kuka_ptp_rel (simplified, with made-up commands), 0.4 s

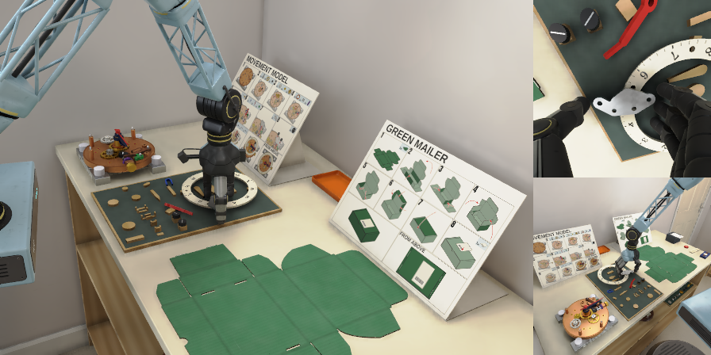R joints -5 35 20 117 -22 30 -39, 604 213 39, 2 2 -100, 20 98 2, 99, tips 0 -62 176, 30 60 178, 0 60 179, -30 59 178. Torso joints 524. Base. Camera 290 -1028 804, 29 83 -47, 95 -31 5

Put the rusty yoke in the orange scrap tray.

PTP_REL {A1 1.36, A2 -2.62, A3 1.70, A4 -0.23, A5 1.53, A6 2.90, A7 -1.27}
GRIP(98.0)
